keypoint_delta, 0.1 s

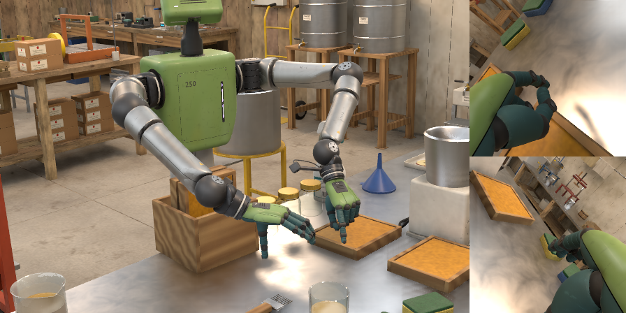R 98 646 1375, 38 92 -3, 92 -38 -6, 96, tips 15 -12 123, 21 106 124, 4 106 125, -13 107 122, -28 104 102. L 252 718 1603, 2 100 -5, -28 6 96, 0, tips 33 -78 95, 29 -110 121, 5 -40 64, -10 -38 59, -22 -37 55. Camera 1626, -1 30 96, 100 4 0

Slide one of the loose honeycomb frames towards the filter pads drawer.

R500500500t500500500 L495498505500500499505500501t500500500m500500501r500500500l500500501
